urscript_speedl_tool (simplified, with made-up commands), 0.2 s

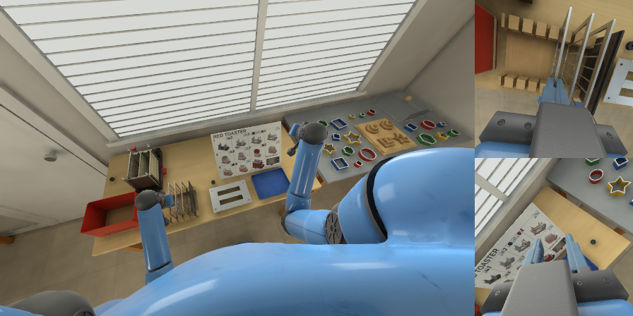R 274 544 506, 11 73 68, 92 19 -35, 40. L -332 768 247, -5 97 25, 96 -2 29, 4. Base. Camera 914, 0 83 56, 100 0 0

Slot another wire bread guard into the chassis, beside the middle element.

right: speedl(in_tool([0.000, 0.000, 0.000, 0.00, 0.00, 0.00]), a=5)
right: rq_move(146)
left: speedl(in_tool([0.012, -0.001, -0.052, 0.00, 0.00, 0.00]), a=5)
left: rq_move(254)
set_base([0.000, 0.000, 0.00])
